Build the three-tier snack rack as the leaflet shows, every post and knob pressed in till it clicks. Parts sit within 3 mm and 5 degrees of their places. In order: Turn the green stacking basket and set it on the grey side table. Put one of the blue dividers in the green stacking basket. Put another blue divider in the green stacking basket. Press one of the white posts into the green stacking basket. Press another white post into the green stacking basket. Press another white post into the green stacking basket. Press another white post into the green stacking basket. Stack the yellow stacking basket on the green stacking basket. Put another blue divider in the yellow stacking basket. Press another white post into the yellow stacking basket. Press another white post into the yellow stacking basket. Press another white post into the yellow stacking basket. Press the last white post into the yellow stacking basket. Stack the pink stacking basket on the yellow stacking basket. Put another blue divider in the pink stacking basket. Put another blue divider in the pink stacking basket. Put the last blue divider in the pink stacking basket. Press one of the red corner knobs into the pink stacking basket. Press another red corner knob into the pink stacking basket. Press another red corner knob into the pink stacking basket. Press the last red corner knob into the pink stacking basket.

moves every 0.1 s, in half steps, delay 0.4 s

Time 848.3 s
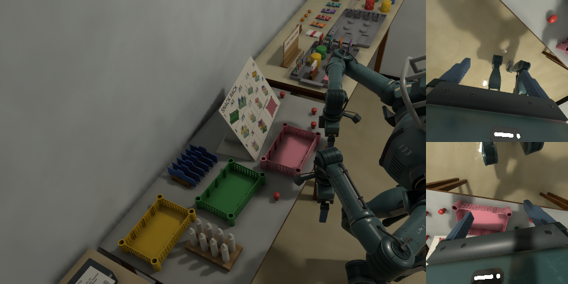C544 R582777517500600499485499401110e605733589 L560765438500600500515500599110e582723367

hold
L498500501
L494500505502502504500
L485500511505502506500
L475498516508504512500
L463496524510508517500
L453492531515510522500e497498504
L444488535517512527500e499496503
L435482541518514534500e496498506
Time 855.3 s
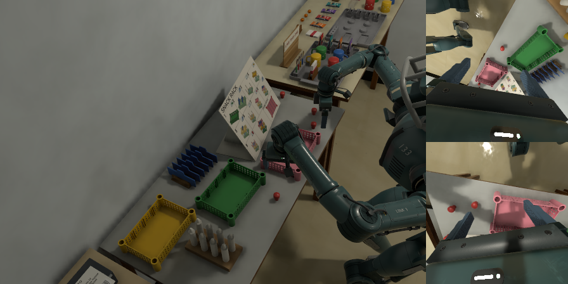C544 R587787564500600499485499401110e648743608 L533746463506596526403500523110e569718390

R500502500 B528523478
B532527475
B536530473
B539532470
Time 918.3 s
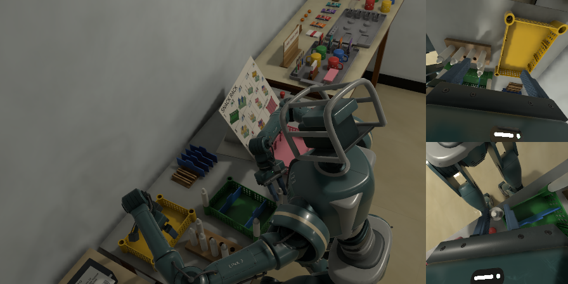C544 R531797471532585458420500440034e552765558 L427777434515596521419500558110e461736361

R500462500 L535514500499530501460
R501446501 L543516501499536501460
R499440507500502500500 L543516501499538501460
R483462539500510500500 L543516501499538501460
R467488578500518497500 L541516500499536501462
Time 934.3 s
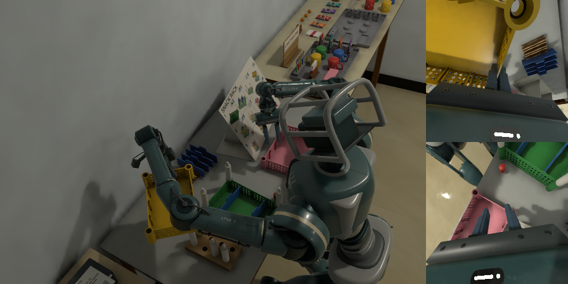C544 R531786532510585448402500482034e599753570 L438764482525597506480499598003e455728412

L583516519499466499500
L579526518499464499500
L567544515499464499500
L552556512499468499500
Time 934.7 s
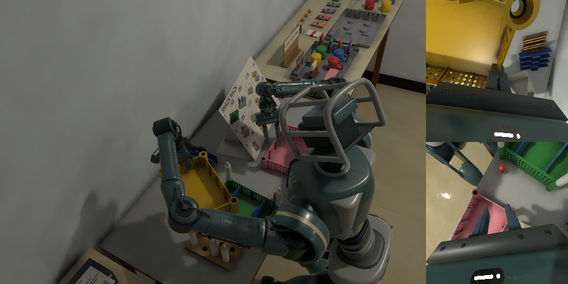C544 R531786532510585448402500482034e599753570 L454759486522597513453499588003e455724407

L529556507499474499500
L513548504499480499500
L504526501499490499500
hold
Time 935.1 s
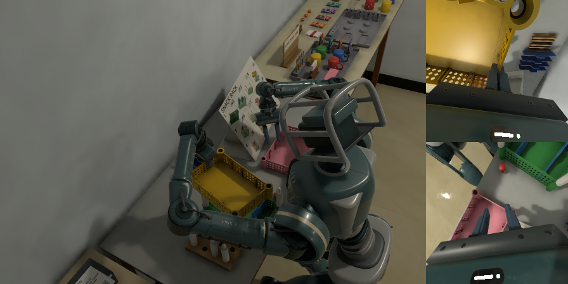C544 R531786532510585448402500482034e599753570 L471765489518597519431499572003e455723405

hold
L501500499497500497500
hold
hold
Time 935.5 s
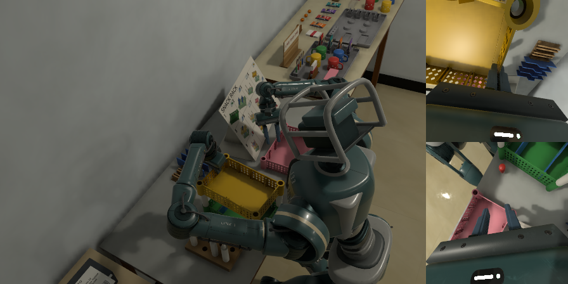C544 R531786532510585448402500482034e599753570 L475774491515597521421499561003e454726405

hold
L501500517
L500504533500500497500
L502506534498500496500
L501504528
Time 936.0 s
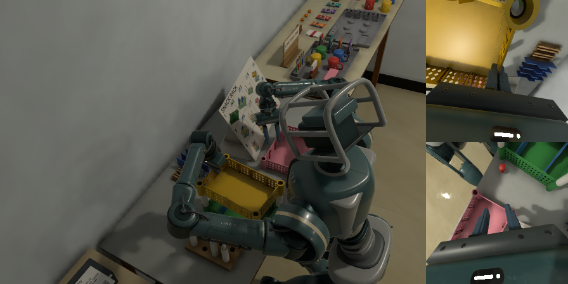C544 R531786532510585448402500482034e599753570 L475775490515597521421500561003e454726405

L502506521500500497500
L502510513
L500516506
L500518503
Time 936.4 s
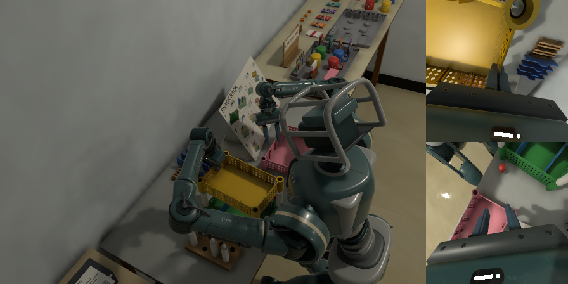C544 R531786532510585448402500482034e599753570 L475776496517596520421501561003e455727410

L500518500
L501516499
L501510499
hold
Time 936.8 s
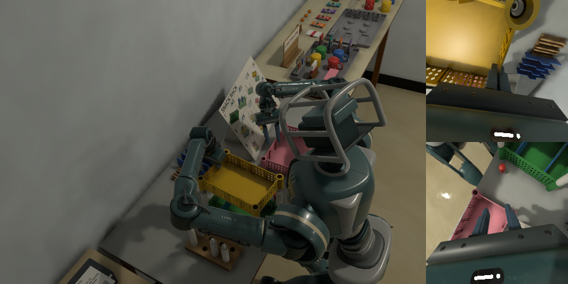C544 R531786532510585448402500482034e599753570 L475778499517596521421501561003e455729413

hold
L500480500
L500470500
L501492499
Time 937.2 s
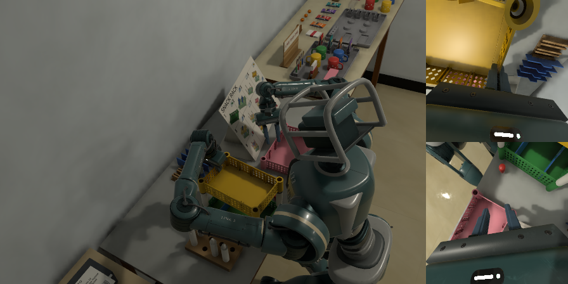C544 R531786532510585448402500482034e599753570 L475782499517596521421501561003e455730413

L501524499
L499534499e499508499
L500526500
L501512499
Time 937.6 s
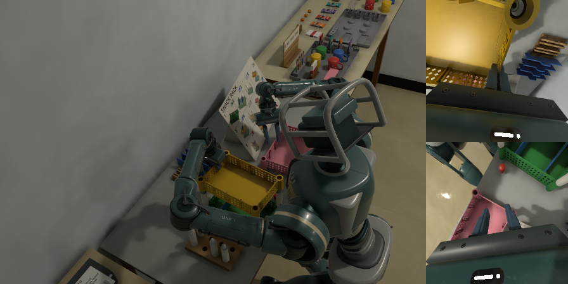C544 R531786532510585448402500482034e599753570 L475778499517596521421501561003e455729413

L501506499
hold
hold
L501508499499500499525
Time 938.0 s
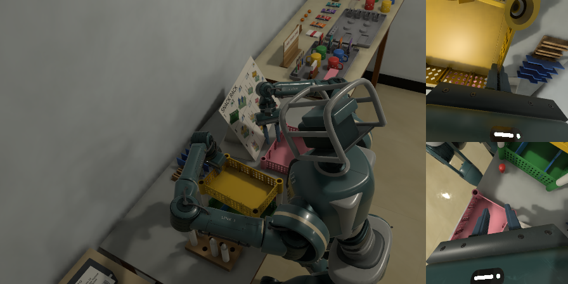C544 R531786532510585448402500482034e599753570 L475784499517596521421501561003e455730413

hold
hold
hold
hold
hold
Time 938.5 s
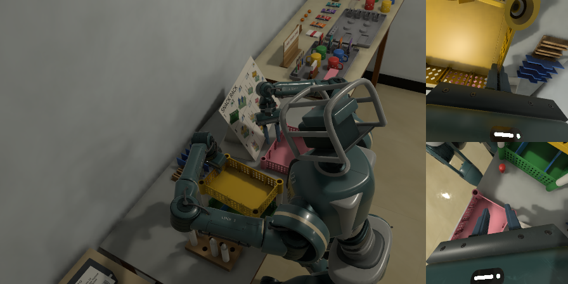C544 R531786532510585448402500482034e599753570 L476784499517596521421500561005e455730413

R489490501500508500486 L500478500
R470472500500522500500 L499442501
R450462498500532500500e478486504 L488426486
R438466497500536500500 L465440458
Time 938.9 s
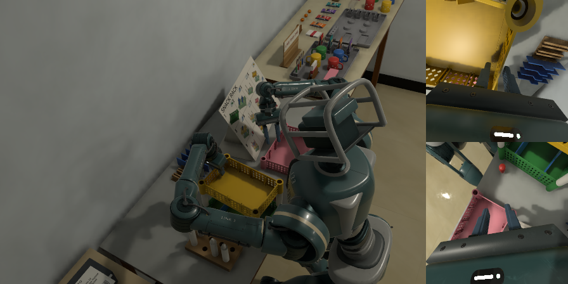C544 R531786532510585448402500482034e599753570 L476785499517596521421501561028e455731413

R429474498500538500500 L446464435
R426480501500538500500 L438484425
R426482501501538501500 L437496424
R425482499501538501500 L434500421
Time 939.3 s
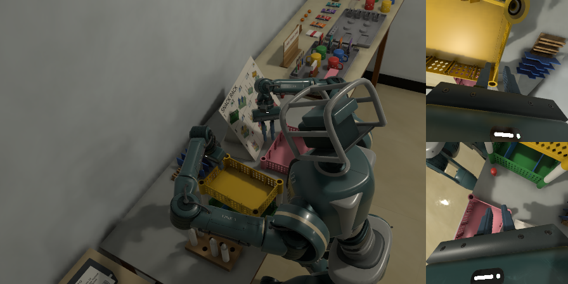C544 R525781532502585447400500496020e596751570 L475775498517596521421501561028e456727412

R425482499500538500500 L436504422
R426482501500538500500 L438512425
R428484502501538501500 L449522437e505514447
R428484502501538501500 L464532456e504514463
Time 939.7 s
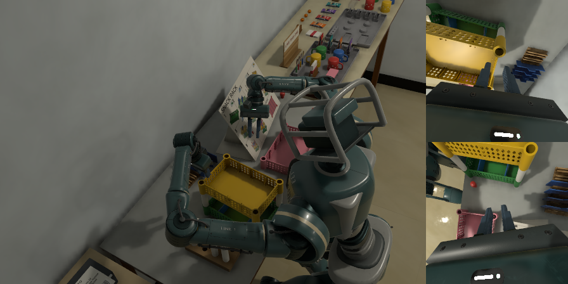C544 R509776532488585449403501524020e587751571 L462770483517596521421501561028e454727396

R427482503501538501500 L479530475e502512480
R427482503500536500500 L491516489e500508494
R428482502500536500500 L497504497500500500500e500500500
R428482502501538501500
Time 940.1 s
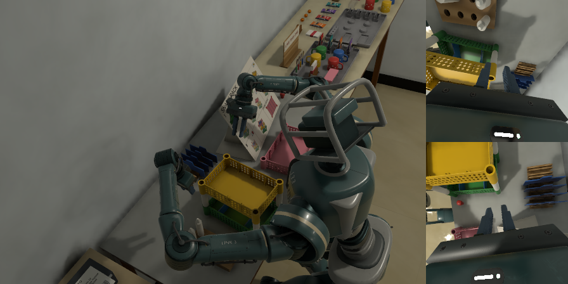C544 R493772532474585455414501551020e577749570 L448772467517596521421501561028e454731382

R427482503501538501500
R427484503500538500500
R428482502500538500500
R429482503500538500500
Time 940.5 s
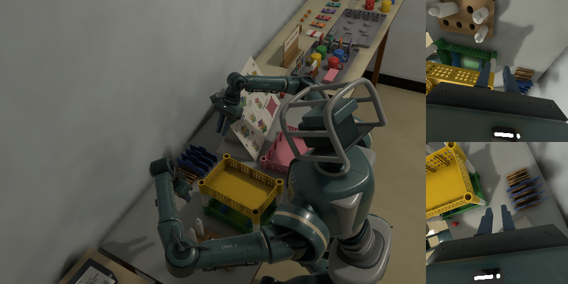C544 R477768532463586464431501573020e567746567 L445776463517596521421501561028e454732380

R429486503500538500500
R428494502501538501500
R429508503501538501500
R439526504500538500500
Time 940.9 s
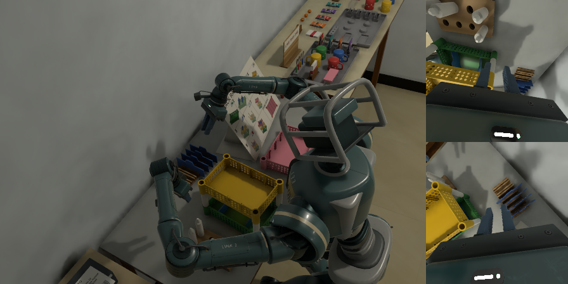C544 R461764533455586476455501589020e555742563 L445776464517596521421501561028e454732380

R452546505500538500500
R471562506501538499500
R486570503500536500500
R496572504500536500500
